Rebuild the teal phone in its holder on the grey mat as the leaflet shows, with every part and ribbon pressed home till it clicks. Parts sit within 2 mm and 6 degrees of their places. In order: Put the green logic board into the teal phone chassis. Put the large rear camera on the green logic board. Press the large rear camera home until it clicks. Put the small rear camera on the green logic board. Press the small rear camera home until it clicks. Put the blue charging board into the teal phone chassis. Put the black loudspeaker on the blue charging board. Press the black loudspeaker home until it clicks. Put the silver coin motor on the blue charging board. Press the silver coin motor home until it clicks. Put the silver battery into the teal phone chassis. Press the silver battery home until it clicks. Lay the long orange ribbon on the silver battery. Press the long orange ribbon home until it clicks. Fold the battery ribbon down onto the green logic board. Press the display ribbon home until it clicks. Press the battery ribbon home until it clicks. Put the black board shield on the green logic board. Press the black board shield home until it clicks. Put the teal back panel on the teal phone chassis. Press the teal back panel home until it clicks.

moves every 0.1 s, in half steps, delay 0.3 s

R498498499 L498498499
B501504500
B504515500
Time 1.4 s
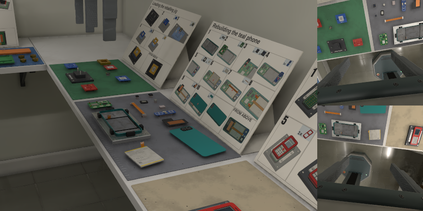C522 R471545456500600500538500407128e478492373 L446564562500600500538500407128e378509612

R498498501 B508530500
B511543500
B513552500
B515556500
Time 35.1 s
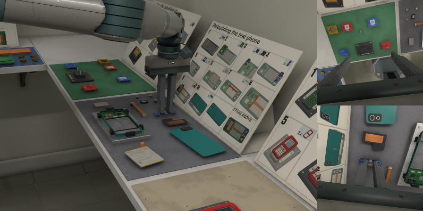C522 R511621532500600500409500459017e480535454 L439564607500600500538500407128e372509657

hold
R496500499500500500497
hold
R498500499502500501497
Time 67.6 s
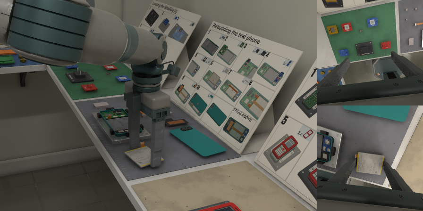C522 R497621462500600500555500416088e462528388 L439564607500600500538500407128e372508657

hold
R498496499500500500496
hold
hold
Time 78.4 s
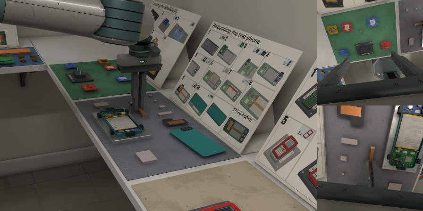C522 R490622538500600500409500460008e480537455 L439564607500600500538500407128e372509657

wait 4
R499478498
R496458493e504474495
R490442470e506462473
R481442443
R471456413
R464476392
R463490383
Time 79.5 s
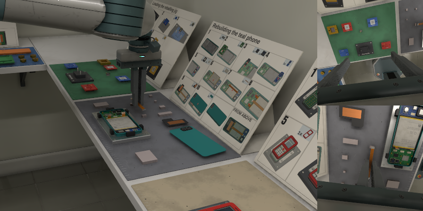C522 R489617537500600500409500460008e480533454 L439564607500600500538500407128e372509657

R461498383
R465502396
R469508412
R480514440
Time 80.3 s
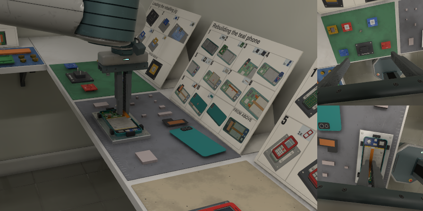C522 R480613507500600500409500460008e477530423 L439564607500600500538500407128e372509657

hold
hold
R498506499
R498512499
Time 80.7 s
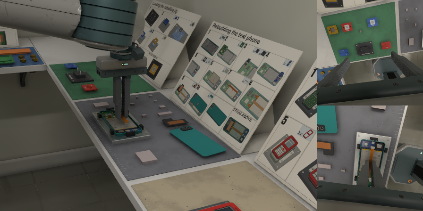C522 R479615505500600500409500460008e477531422 L439564607500600500538500407128e372509657

R498516499501498498500
R498516499
R498512499
R498508499502500501506
hold
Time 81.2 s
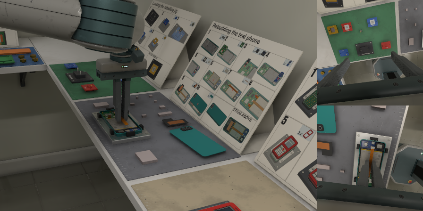C522 R479617505500600500409500459008e477532422 L439564607500600500538500407128e372509657

hold
hold
hold
hold
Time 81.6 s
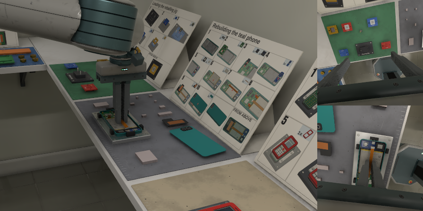C522 R479618505500600500409500459008e477533422 L439564607500600500538500407128e372509657

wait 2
R498494499
R498490499500500500486
R498488499
hold
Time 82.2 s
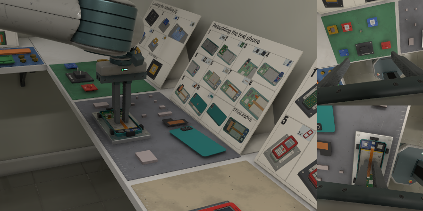C522 R479619505500600500409500459014e477533422 L439564607500600500538500407128e372509657

hold
hold
hold
R499500498
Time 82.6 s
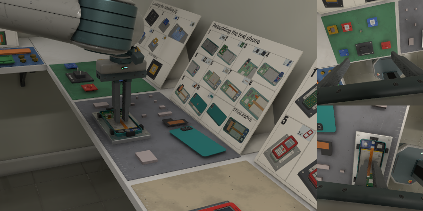C522 R479617505500600500409500459002e477533422 L439564607500600500538500407128e372509657

R499506498
R499512498
R499516498
R498516499
R498518499
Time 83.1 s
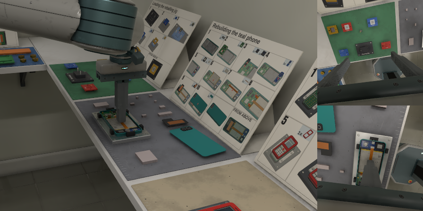C522 R479618505500600500409500459000e477533422 L439564607500600500538500407128e372509657

R498520499
hold
R499518498500500500500
hold
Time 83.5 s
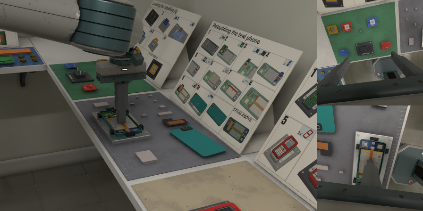C522 R479619505500600500409500459000e477533422 L439564607500600500538500407128e372509657

hold
hold
R499504498e501496502
R499492498500500500533
R498488499
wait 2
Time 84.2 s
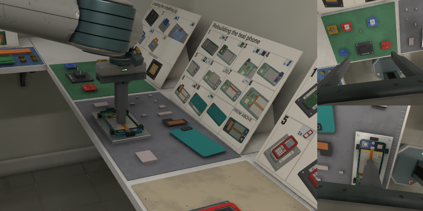C522 R479619505500600500409500459000e477533422 L439564607500600500538500407128e372509657

R496494501
R493496510
R489498524
R484498533
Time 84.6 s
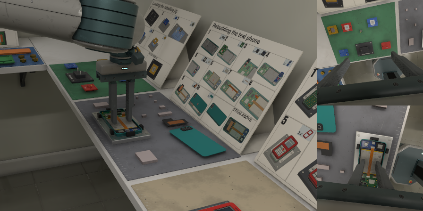C522 R479618505500600500409500459033e477532422 L440564607500600500538500407128e372509657

R481500536
R481500536
R482500532
R484500529
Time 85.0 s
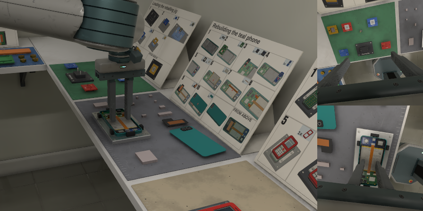C522 R478617508500600500409500459033e478532425 L439564607500600500538500407128e372509657

R487500525
R488500520
R492502514
R494504507
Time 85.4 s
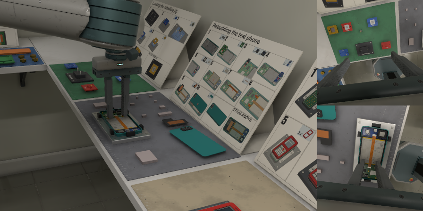C522 R475617514500600500409500459033e479533430 L439564607500600500538500407128e372509657

R497506503
R498510501
R498510499
R498508499
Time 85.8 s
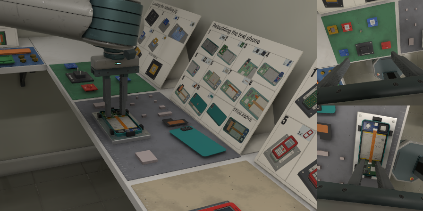C522 R474618517500600500409500459033e479534433 L439564607500600500538500407128e372509657

hold
hold
R498502499
R499494498
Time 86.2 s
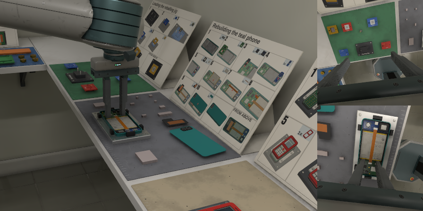C522 R474619517500600500409500459033e479534434 L439564607500600500538500407128e372509657

R502478499
R511460497500500500540
R543456494500500500540
R577464491500500500538
R606480486e501480496
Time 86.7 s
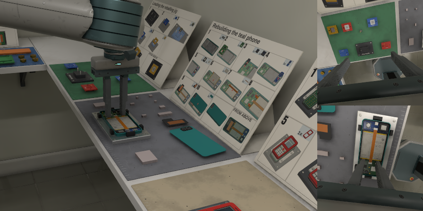C522 R474618517500600500409500459033e479534434 L440564607500600500538500407128e372509657

R620490486
R627494486
R627496486
R625498486
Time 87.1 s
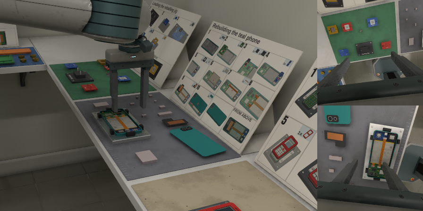C522 R486613516500600500409500459076e479530432 L439564607500600500538500407128e372509657

R616504485
R599516489
R576528490
R545532494
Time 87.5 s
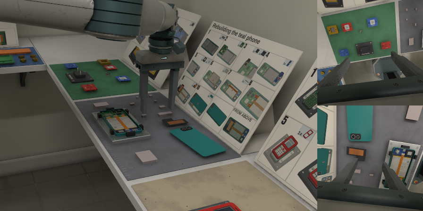C522 R507612514499600500409499459076e480529434 L439564607500600500538500407128e372509657

R522530496
R507522498
hold
hold
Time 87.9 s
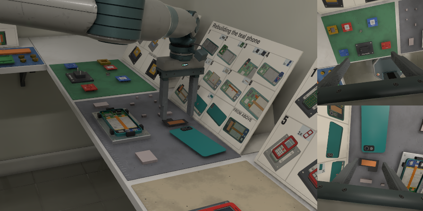C522 R519616512499600500409499459076e480532438 L440564607500600500538500407128e372509657

hold
R498498499
hold
R498500499
R496506499
